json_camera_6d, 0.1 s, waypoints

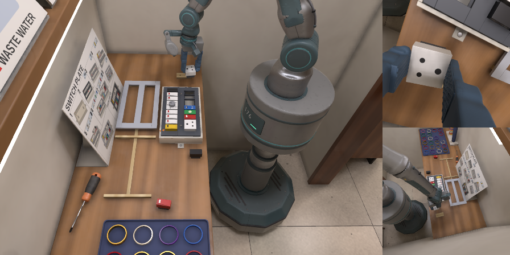R -27 -256 1242, -12 64 76, -98 6 -20, 43. Base. Camera 1731, 4 -65 -76
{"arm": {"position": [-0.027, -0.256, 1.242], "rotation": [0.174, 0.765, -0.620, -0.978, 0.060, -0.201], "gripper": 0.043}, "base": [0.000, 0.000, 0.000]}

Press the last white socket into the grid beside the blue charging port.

{"arm": {"position": [-0.026, -0.170, 1.172], "rotation": [0.071, 0.763, -0.642, -0.991, -0.022, -0.135], "gripper": 0.034}, "base": [0.000, -0.001, 0.000]}
